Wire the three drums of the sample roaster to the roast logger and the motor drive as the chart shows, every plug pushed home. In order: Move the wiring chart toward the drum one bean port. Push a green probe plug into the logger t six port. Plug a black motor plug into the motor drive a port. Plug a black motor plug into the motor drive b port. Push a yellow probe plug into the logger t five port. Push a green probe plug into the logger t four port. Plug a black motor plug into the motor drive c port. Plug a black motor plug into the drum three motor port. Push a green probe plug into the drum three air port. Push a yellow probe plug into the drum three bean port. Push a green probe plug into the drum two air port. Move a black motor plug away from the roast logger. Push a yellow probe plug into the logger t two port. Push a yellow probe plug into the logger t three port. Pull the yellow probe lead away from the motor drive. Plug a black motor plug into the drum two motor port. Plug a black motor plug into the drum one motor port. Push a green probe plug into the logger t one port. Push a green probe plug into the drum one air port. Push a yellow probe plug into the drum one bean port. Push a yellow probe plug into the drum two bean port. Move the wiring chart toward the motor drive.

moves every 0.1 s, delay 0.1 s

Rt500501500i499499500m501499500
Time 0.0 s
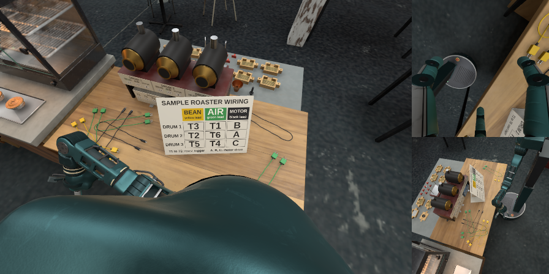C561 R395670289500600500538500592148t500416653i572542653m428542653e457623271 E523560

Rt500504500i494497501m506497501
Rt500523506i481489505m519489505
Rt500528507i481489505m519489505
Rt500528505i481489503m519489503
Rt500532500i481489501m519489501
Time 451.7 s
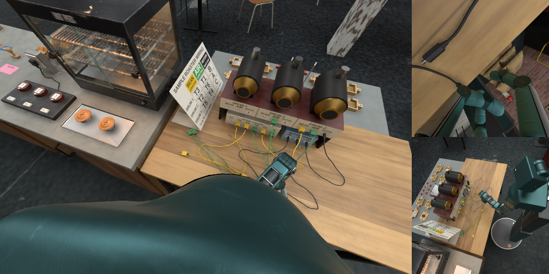C561 R568697277490575435489434426042t500530606i525515652m475515652e522641257 E519560

R484500503497530501500
R485500502498527501500
R488501502499522501500
R490501501499518501500
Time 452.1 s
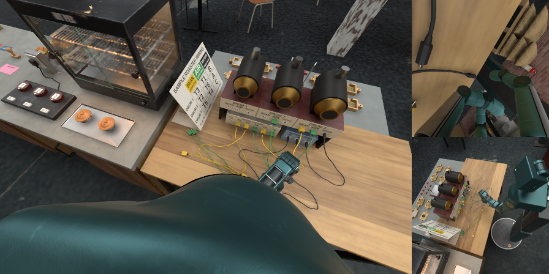C561 R562697278468573440466432435042t500530607i525515652m475515652e525640258 E519560

R493500501499514500500
R494500500499510500500
R496500500499506500500
R498500500500503500500
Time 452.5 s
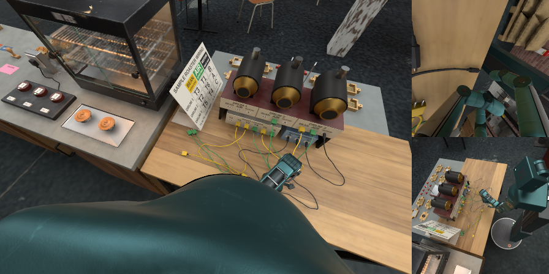C561 R559697279458572445456431443042t500530606i525515652m475515652e525640258 E519560

hold
hold
hold
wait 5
R499504500
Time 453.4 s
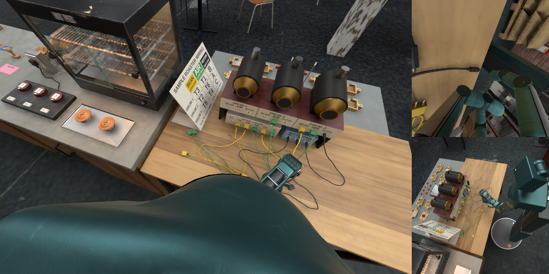C561 R559697279458572445456431443042t500530607i525515652m475515652e525640258 E519560

R498509499
R498513498
R498516498500499500500
R499517499
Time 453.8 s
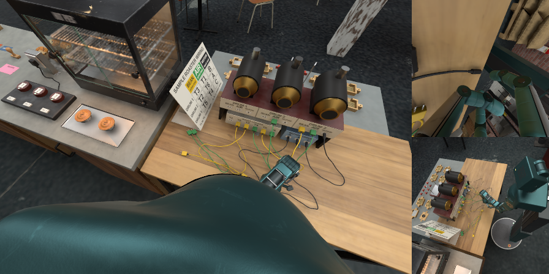C561 R558701278458572445456431443042t500530606i525515652m475515652e525640258 E519560

R499516499
R500512500500500500500
R500510500
R500506500
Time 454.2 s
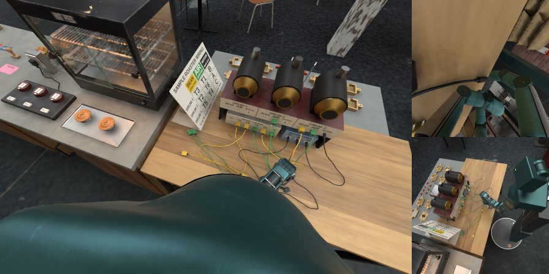C561 R558708278458572444457430443042t500530607i525515652m475515652e525640258 E519560

R499504500
hold
hold
hold
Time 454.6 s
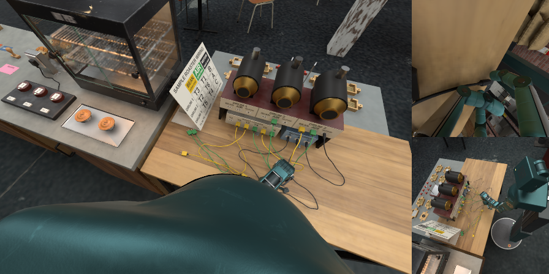C561 R558709278458572444457430443042t500530606i525515652m475515652e525640259 E519560

hold
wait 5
Ri494496500m506496500
Ri490494499m510494499
Ri484491493m516491493
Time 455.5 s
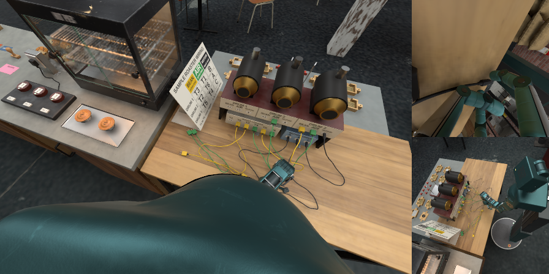C561 R558709278458572445457430442038t500530607i523513652m477513652e525640258 E519560

Ri484491492m516491492
Ri485491492m515491492
Ri486492492m514492492
Ri485492490m515491490
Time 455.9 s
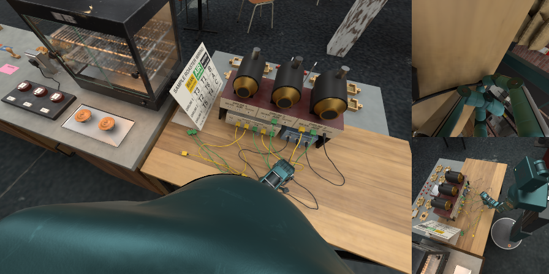C561 R558709278458572444457430442021t500530606i511507648m488507648e525640259 E519560

hold
Rt500499498
hold
hold
R500492500
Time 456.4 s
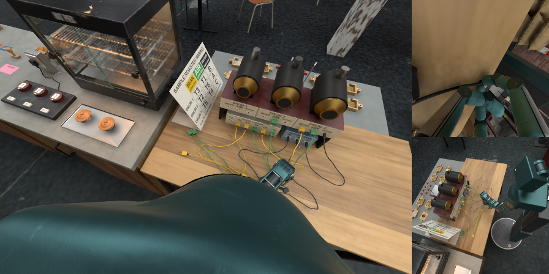C561 R558709278458572444457430442020t500529605i511507648m489507648e525640259 E519560

R501483500500498500500
R503474505500491500500
R505469512500483500500
R508471518499475500500
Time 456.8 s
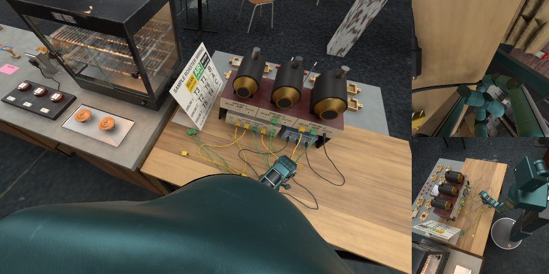C561 R560697281469572439467431436020t500529605i511507648m489507648e524640259 E519560

R509477521499470500500
R509482522499468500500
R509484522500468500500
R509487521500468500500
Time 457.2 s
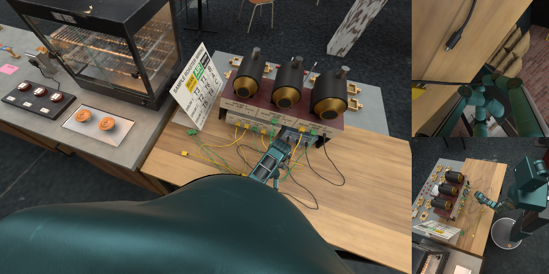C561 R565690290500572431499431428020t500529605i511507648m489507648e524639265 E519560

R510488520500468500500
R510488520500468500500
R510488520500468500500
R510489520500468500500
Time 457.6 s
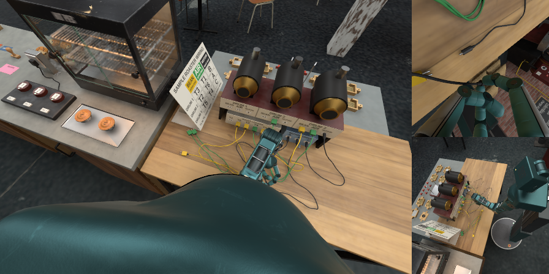C561 R570685299532572438532431435020t500529605i511507648m489507648e522638267 E519560

R510490520500468500500
R510490520499468500500
R510489520499467500500
R511489520500467500500
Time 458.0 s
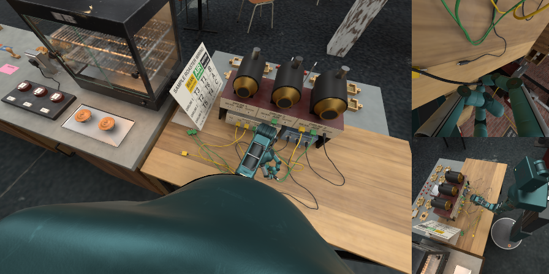C561 R575680308557572460558430458020t500529605i511507648m489507648e520639268 E519560

R512490520500468500500
R512491520500468499500
R512491521500468499500
R512490521500467500500
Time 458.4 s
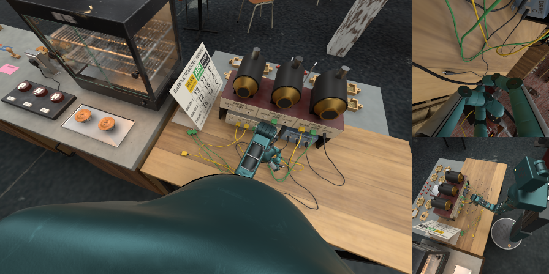C561 R579677316569571486569430484020t500529605i511507648m489507648e520639266 E519560

R513490521500467500500
R513491521500467500500
R513492522500468500500
R513492522500468500500
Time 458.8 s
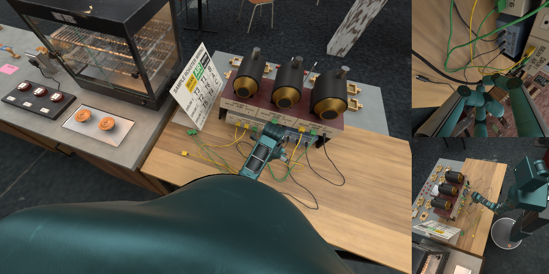C561 R585673326567571519569430518020t500529605i511507648m489507648e522639266 E519560

R512492522500467499500
R511494522500467500500
R511496523500467500500
R511498524500468500500
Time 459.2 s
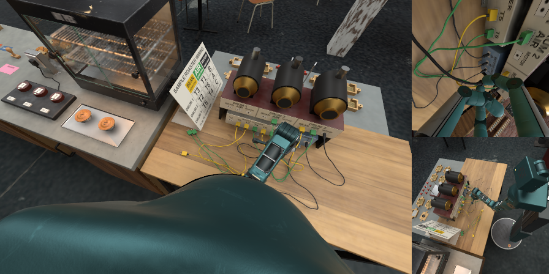C561 R589671337551571548553430547020t500529605i511507648m489507648e528636269 E519560

R509501525499468500500
R507504525499471499500
R506506523499477499500
R505505519499485500500
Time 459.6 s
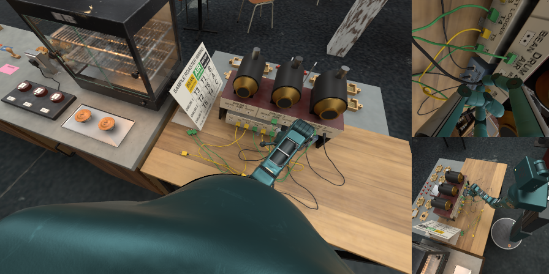C561 R592673348527572564527430566020t500529605i511507648m489507648e536631275 E519560

R504502515500493500500
R502500510
R501500505
R501499502500500500500
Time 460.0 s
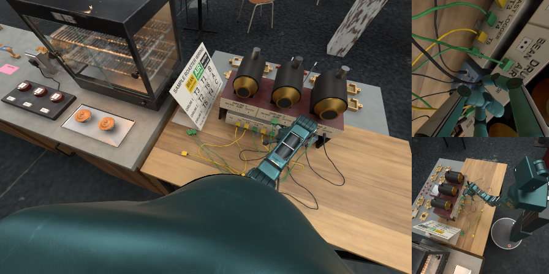C561 R593673352524572565525430567020t500529605i511507648m489507648e539628278 E519560

hold
hold
hold
hold
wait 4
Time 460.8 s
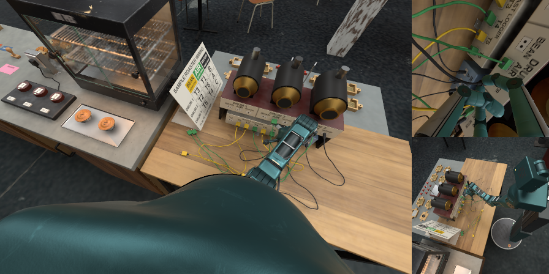C561 R593673352524572565525430567020t500529605i511507648m489507648e539628278 E519560

R502500505497499501500
R503499510494499502500
R504498512
R504499510
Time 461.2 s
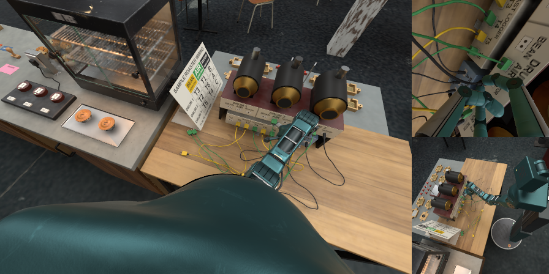C561 R594673355522576561526435571020t500529605i511507648m489507648e542623283 E519560

R503499507
R502499504
R501500502
R501500502
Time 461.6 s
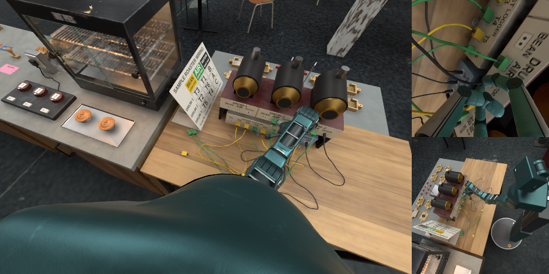C561 R595673357522576562526434571020t500529605i511507648m489507648e544621285 E519560

R500500503
R500500503
R501499502
R501499502
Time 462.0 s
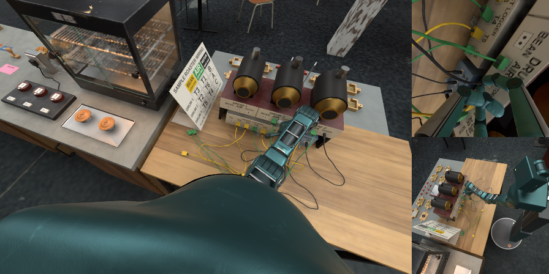C561 R596673358522576561526435571020t500529605i511507648m489507648e544621286 E519560

hold
hold
hold
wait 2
R500500502
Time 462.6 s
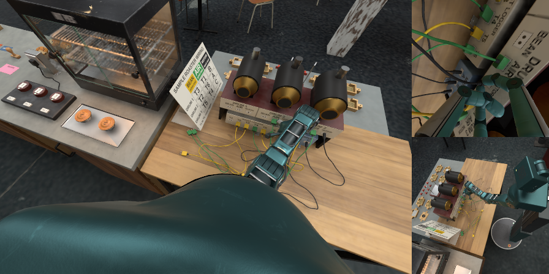C561 R596673358522576561526435571020t500529605i511507648m489507648e544620286 E519560

R501500503
hold
R501500504500500500500
hold
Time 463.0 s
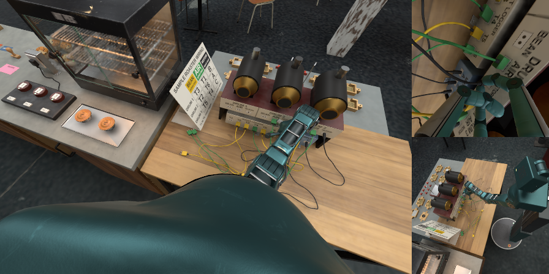C561 R596673359522576561526435571020t500529605i511506648m489507648e544620287 E519560

R501499504
R501499504
hold
R502500504
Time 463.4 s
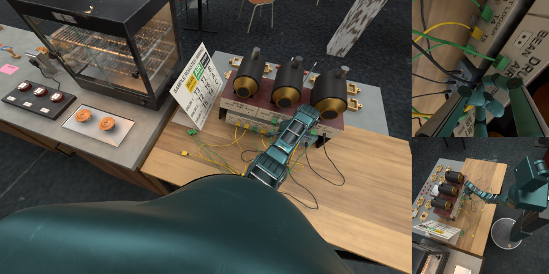C560 R596673359522576561526435571020t500529605i511506648m489507648e545620287 E519560

hold
hold
R501499504
hold
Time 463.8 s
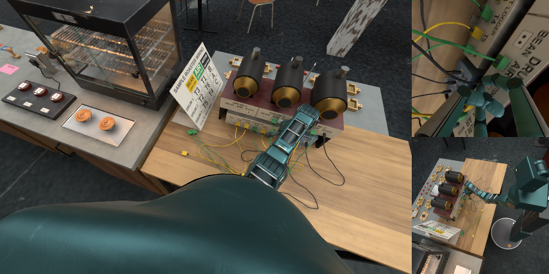C560 R596673359522576561526435571020t500529605i511506648m489507648e545619287 E519560

R501500504
hold
hold
hold
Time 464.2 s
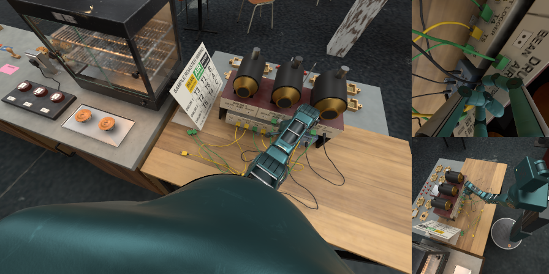C560 R596673359522576561526435571020t500529605i511506648m489507648e545619287 E519560

Rt500500499i508504499m493504499
Rm492504499
Ri508504498m492504498
Rt500500501i506503503m494504503
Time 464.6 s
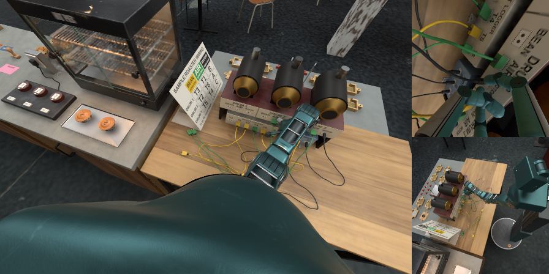C561 R596673360522576561526435571029t500529604i517510646m483510646e545619287 E519560

Rt500500502i500500504m500500504
Ri496498503m503498503
Rt500501502i497498503m503498503
Ri499500502m501500502
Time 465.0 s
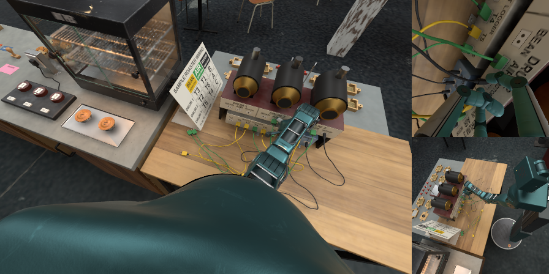C561 R596672360522576561526435571028t500529606i516509651m483510651e545619287 E519560

Ri501501502m499500502
hold
Ri500500501
hold
hold
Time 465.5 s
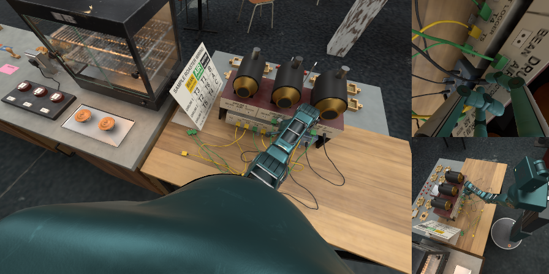C561 R596673360522576561526435571030t500530607i517510652m483510652e545619287 E519560

R500503499
R500505498
R499505497
R499504498
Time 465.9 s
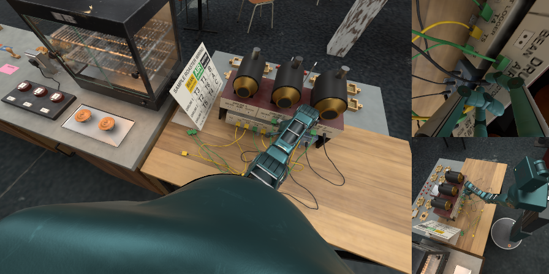C561 R596674359522576561526435571030t500530607i517510652m483510652e544620286 E519560

hold
hold
hold
hold
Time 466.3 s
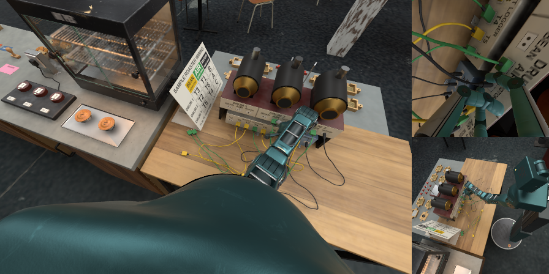C561 R596675359522576561526435571030t500530607i517510652m483510652e544620286 E519560

Ri493496500m507496500
hold
hold
Ri496497499m504498500
Ri494496498m506496499
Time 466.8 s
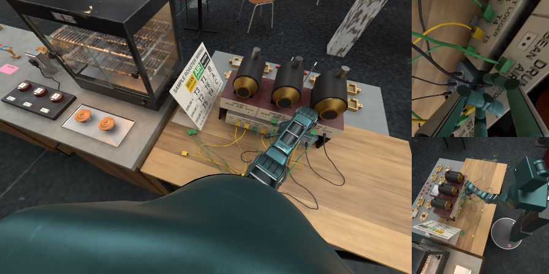C561 R596675359522576561526435571024t500530607i513508653m487508653e544620286 E519560

Ri492495497m508495498
Ri490494496m510494496
Ri488493494m511493494
Ri487493492m512493493
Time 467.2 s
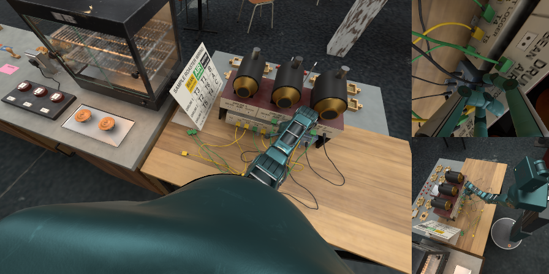C561 R596675359522576561526435571022t500530607i512507654m488507654e544620286 E519560

hold
hold
hold
Rt500500499i492495497m508496496
Ri486492492m514492491
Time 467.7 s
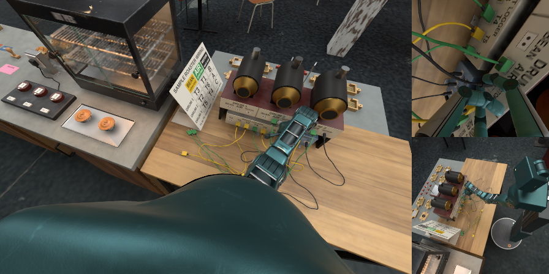C561 R596675359522576561526435571022t500530606i512507654m488507654e544620286 E519560

hold
Rt500500501m513492492
hold
hold
hold
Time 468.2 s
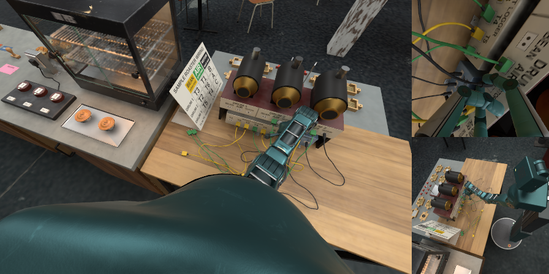C561 R596675359522576561526435571021t500530607i512507653m488507653e544620286 E519560

hold
hold
R500498500
R500496500
hold
